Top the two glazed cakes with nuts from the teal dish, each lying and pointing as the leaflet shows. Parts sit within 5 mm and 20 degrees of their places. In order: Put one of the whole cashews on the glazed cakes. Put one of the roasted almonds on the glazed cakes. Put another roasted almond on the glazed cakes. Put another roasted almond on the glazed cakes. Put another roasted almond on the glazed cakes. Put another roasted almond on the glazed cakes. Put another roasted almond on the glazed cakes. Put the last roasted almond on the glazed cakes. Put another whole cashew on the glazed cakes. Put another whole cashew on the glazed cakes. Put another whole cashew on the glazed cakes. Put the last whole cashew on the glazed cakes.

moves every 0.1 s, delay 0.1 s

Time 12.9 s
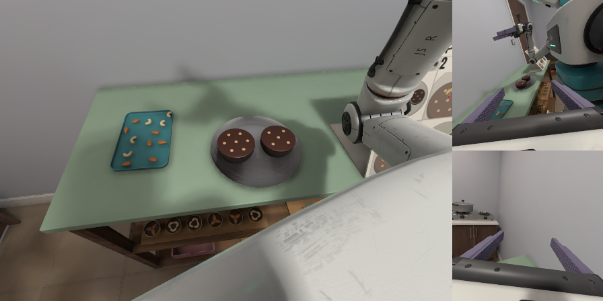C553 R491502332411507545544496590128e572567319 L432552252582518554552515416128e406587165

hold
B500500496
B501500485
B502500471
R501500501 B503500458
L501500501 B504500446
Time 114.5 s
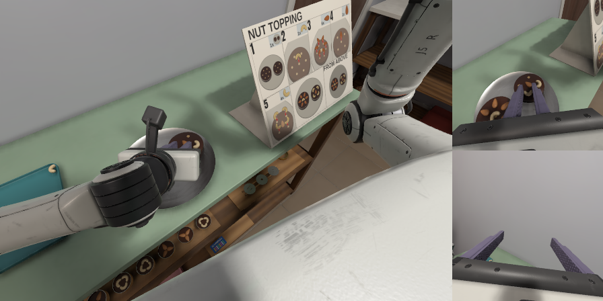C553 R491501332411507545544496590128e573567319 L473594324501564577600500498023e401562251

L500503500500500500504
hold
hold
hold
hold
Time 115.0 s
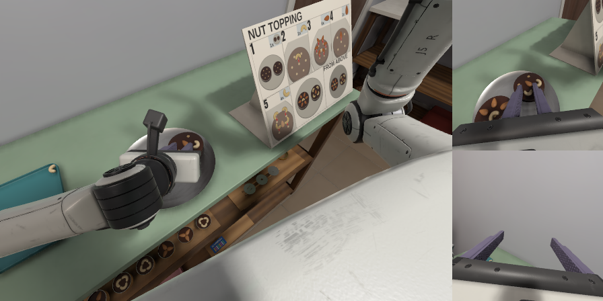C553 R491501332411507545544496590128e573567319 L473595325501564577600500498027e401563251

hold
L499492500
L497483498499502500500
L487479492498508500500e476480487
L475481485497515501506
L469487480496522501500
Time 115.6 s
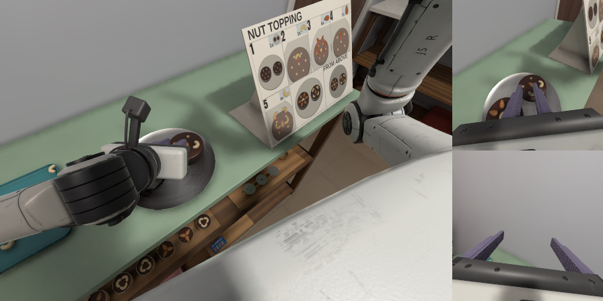C553 R491502332411507545544497590128e572567319 L469589322508566575599500490027e396559249

L468493478495526501500
L467496478495527501500
L467497479495527502500
L468498479496527502500
L468499479496526502500
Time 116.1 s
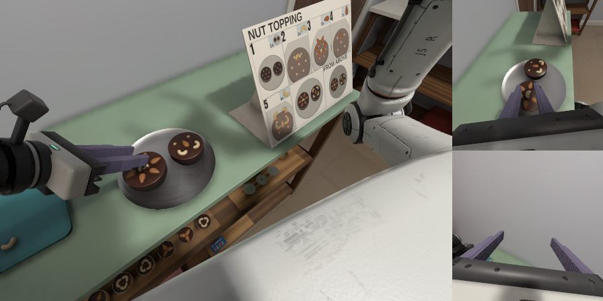C553 R491502332411507544544496590128e573567319 L453586311535572559586501448033e375544219

L467500479497526503500
L468501478497527503500
L468502477497528503500
L468502476498528504500
L467502475498528504500
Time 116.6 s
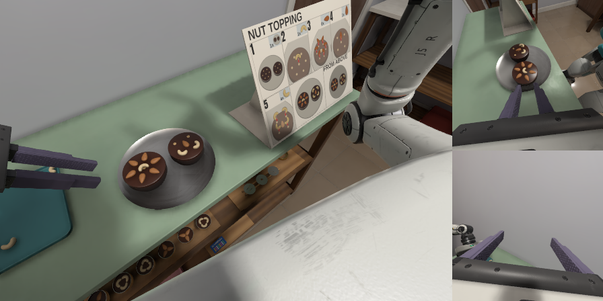C553 R491502332411507545544496590128e573567319 L432585298556577529545500411033e372541207

L466503476498528504500
L466504476499528503500
L466505476499528503500
L465506475499528504500
L465507476499528504500e502494514
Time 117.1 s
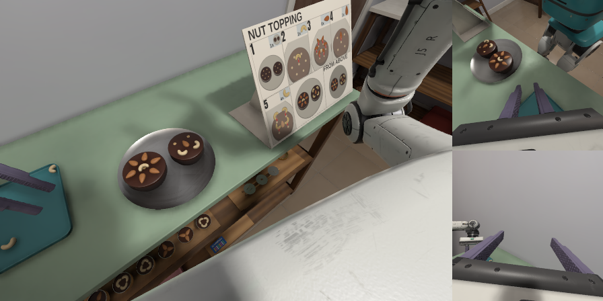C553 R491502332411507545544496590128e573567319 L415587286560580500499501400033e373541211

L466509477500528504500e502494513
L467510477500527504500
L471512480500522504500
L476514484500518504500e501496503
L483515488500512503500e500493501
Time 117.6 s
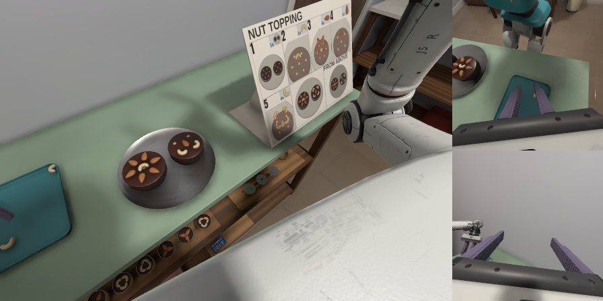C553 R491501332411507545544496589128e573566319 L397591274549584475452501412033e374539216

L488514493500506502500e499491501
L493511496500503501500
L497507498
L499504499
hold
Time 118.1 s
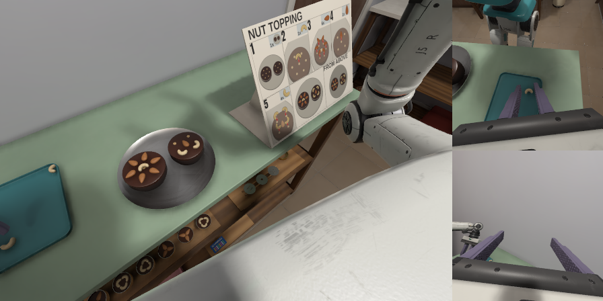C553 R491501332411507545544496590128e573567319 L391598270543585469442500419033e374537216

hold
hold
L500500500
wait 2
L500506500500501500500
L500512500
L500515500
L500514501
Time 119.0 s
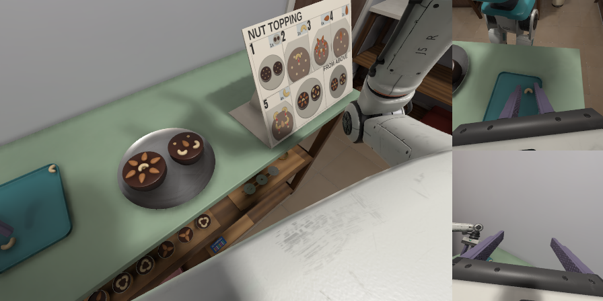C553 R491501332411507545544496590128e573567319 L391600269543585469441500419033e374538217

L500511500
L500506500
L500503500
L500501500
hold
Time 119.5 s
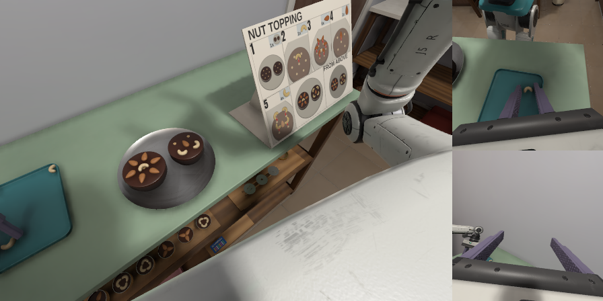C553 R491501332411507545544496590128e573567319 L391605270543585469441500419033e374540217

L500499500500500500497
hold
L500500500
L500500500500500500497
hold
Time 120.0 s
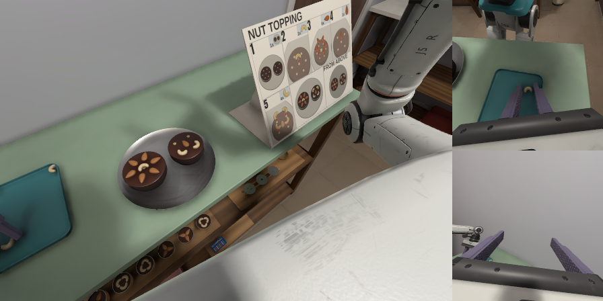C553 R491501332411507545544496590128e573567319 L391605270543585469441500419027e374540217

L500500500500500500497
hold
L500500500500500500497
hold
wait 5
L500492500
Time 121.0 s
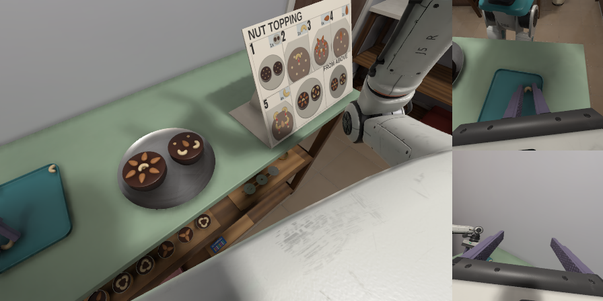C553 R491501332411507545544496590128e573567319 L391605270543585469441500419024e374540217

L502482501500499500500
L510474507500492500500
L519470513500485500500
L527474518500479500500
L532481521499475500500
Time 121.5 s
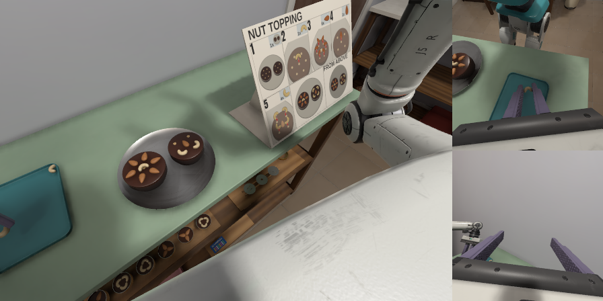C553 R491501332411507545544496590128e573567319 L397593274547585476455500411024e373537216

L534487523500474499500
L535491524500474499500e498495490
L536493524500473500500
L536494525500473500500
L535496525501473500500
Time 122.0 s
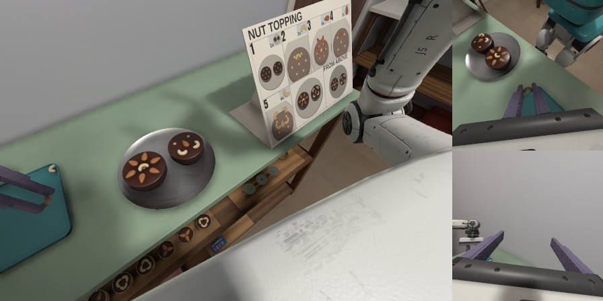C553 R491501332411507545544496590128e573567319 L415588285552585499498499400024e372534212

L535497525501473500500
L536498525501473499500
L535498525501473498500
L534499524501473498500
L534499524501473499500
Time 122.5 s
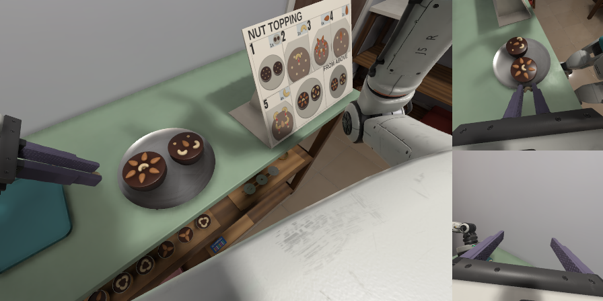C553 R491501332411507545544496590128e573567319 L436586301545585528553500415024e373534214

L535499525501474499500e507491528
L534499525502474499500
L534500524502473499500
L534501523502473499500
L532501522502474499500
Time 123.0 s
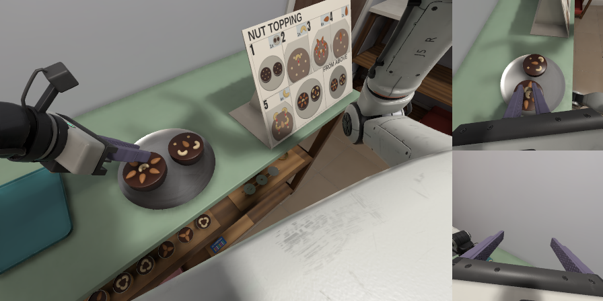C553 R491502332411507545545496589128e573567319 L456586314527583548587500451024e378530231

L530501521502475499500
L526502518502479499500
L522503515502485499500e531500532
L517504512501491500500e523498522
L513504508500496500500
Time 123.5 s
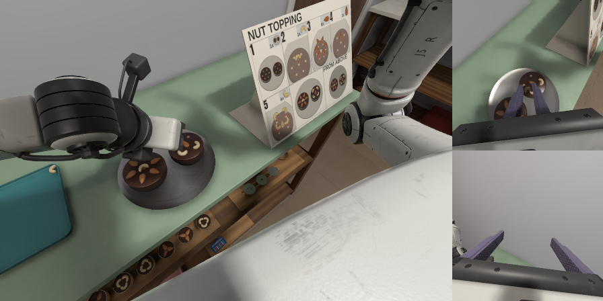C553 R491502332411507545545496589128e573567319 L471587324507582557599500487024e395530255

L508504505500498500500
L504503503
L502503501
hold
hold
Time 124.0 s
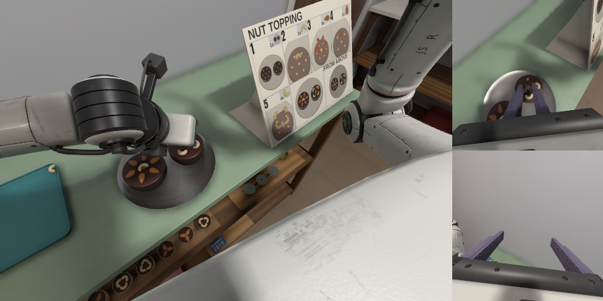C553 R491501332411507545544496590128e573567319 L474589326505582557600500490024e401530259

hold
L500500500
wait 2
L501501506
L502503512
L502504516
L502505518
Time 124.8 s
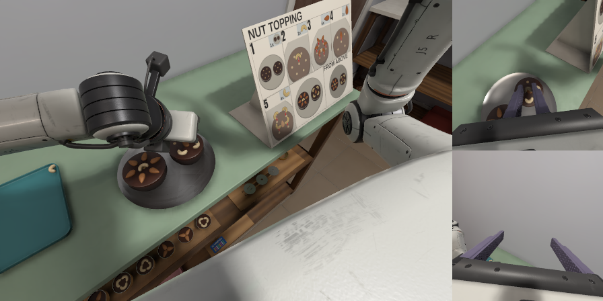C553 R491501332411507545544497590128e573567319 L474589330505582557599500490024e402530260

L502505516
L501506513
L501509508
L500511503
L499509500
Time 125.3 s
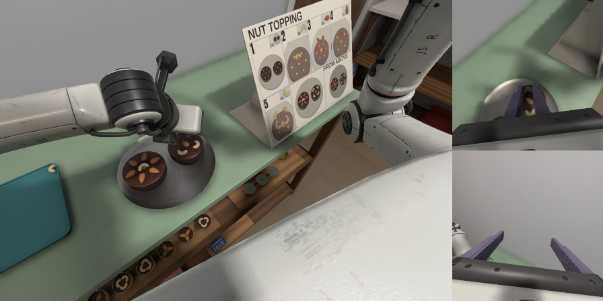C553 R491501332411507545544496590128e572567319 L475593337506582557599500490024e405533263

L500506499
L500504500
L500502500500500500504
hold
L500502500
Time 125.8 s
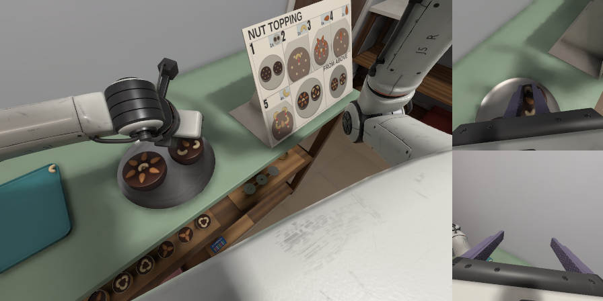C553 R491501332411507545544496590128e573567319 L475596337505581558599500490024e405535263

hold
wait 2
L500492500
L497483499500501500500
L483479496501505500500
L469480491501510499505
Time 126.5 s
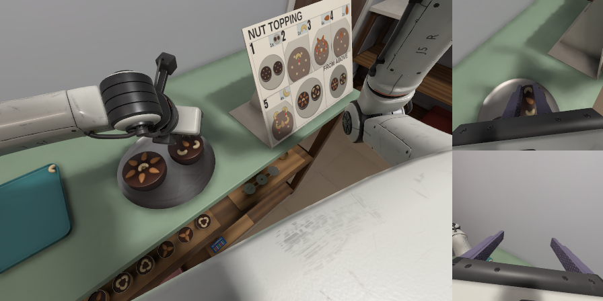C553 R491501332411507545544497590128e572567319 L475592336506582558599500489028e404533262

L460485488500515499500e457491460
L455492486500518500500
L453496485500520500500
L452499485500520500500
L452500486500519500500
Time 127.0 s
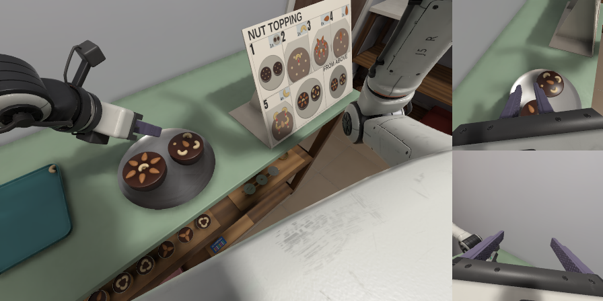C553 R491502332411507544544497590128e573567319 L452586330523581554592500461033e383530240

L452501485500519500500
L452502485501520499500
L452503485501520499500
L452505484501520499500
L453506484502520499500
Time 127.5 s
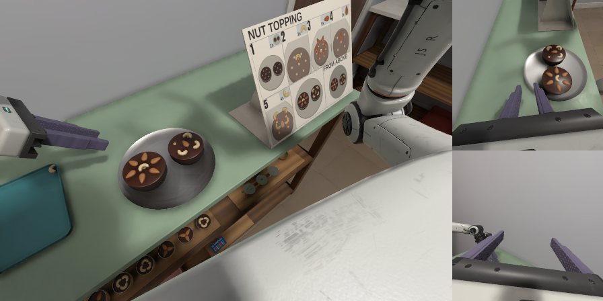C553 R491502332411507544544496590128e573567319 L425586321542580543572500431033e375535220

L454508485502519498500
L456510486501518499500
L464513489501515499500
L474515492501511499500
L482515494500507501500
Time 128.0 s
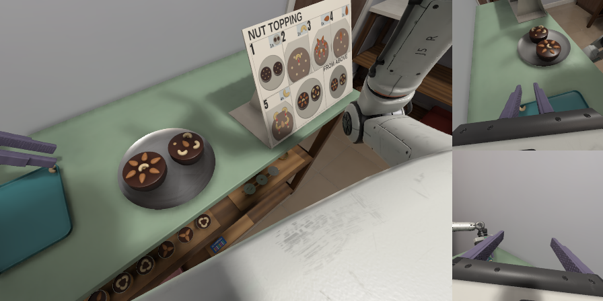C553 R491502332411507545544496590128e573567319 L401591313558576529545500411033e375540220

L489513497500504501500
L494511499
L498508499
L499504500
hold
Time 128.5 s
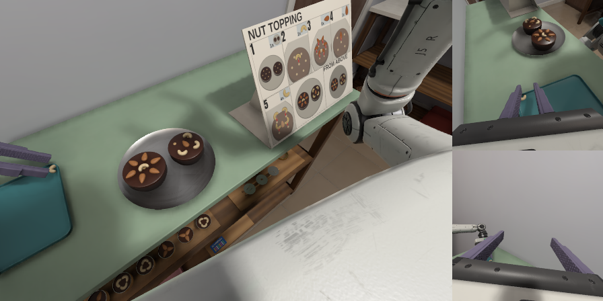C553 R491502332411507545544496590128e573567319 L395597311560576525538500408033e376543223

L500500500
hold
hold
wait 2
L500505500500499500500
L500511501500498500500
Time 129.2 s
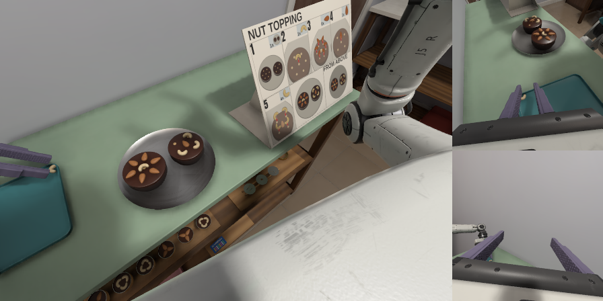C553 R491502332411507545544496590128e573567319 L395598311559576525538500408033e376543223

L500512501500498500500
L500510500
L500508500
L500506500
L500504500
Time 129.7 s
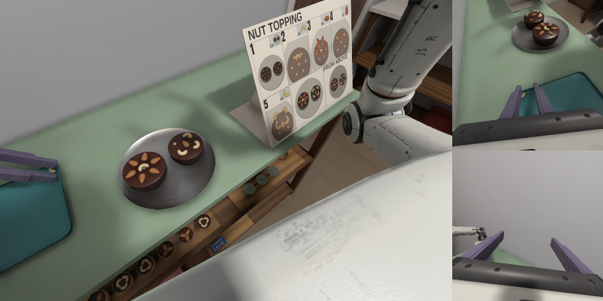C553 R491502332411507545544496590128e573567319 L395603311559576526540500408033e376545222

hold
L499501499
L498500498e499497499
L497500497e499497498
L497500497e499499497
